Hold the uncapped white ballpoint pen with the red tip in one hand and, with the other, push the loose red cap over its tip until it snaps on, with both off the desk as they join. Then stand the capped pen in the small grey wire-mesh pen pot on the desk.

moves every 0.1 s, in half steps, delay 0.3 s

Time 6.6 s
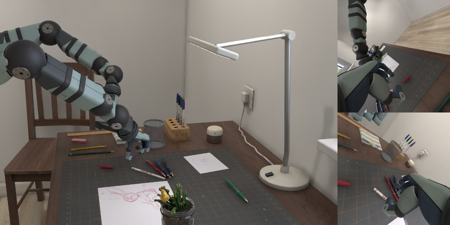C518 R477625514498600507558496581015t514520590i514559591m505537562r491534555e417536454 L447610539493599487497512599016t514481590i514440591m505464562r491467555e388535590

R502512502 L502506491507508496500
R500504502 L499502496
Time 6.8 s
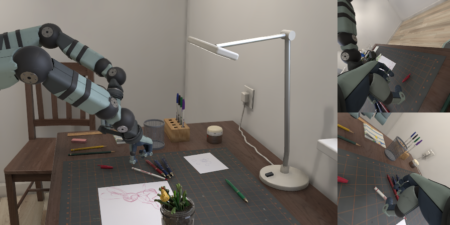C518 R479630516498600503555499583015t514520590i514559591m505537562r491534555e418540460 L449612535497600496507504600016t514481590i514440591m505464562r491467555e391536582

hold
L498498500500500500500
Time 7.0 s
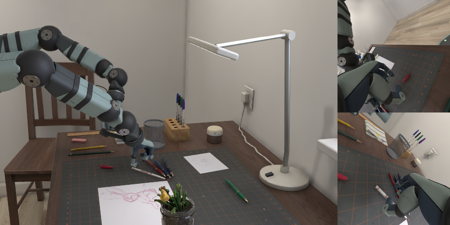C518 R479632516498600501555500584015t514520590i514559591m505537562r491534555e419542462 L450613533498600499511501599016t514481590i514440591m505464562r491467555e392538578

hold
hold
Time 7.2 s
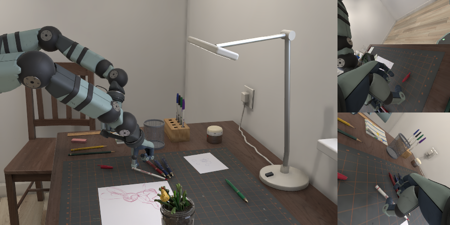C518 R480632516498600502555500584015t514520590i514559591m505537562r491534555e419543462 L450613533498600500512500599016t514481590i514440591m505464562r491467555e392538577

L496498501
hold
